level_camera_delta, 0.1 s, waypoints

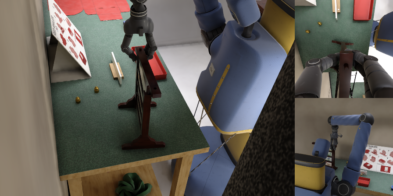R 10 734 1058, 5 100 1, 98 -5 21, 12, tips 0 -18 175, 15 10 177, -15 23 179. Base. Camera 1010, 4 67 74, 100 -6 0

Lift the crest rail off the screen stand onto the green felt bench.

R485495513500498500488t500523488i500501500m500465482 B500500501
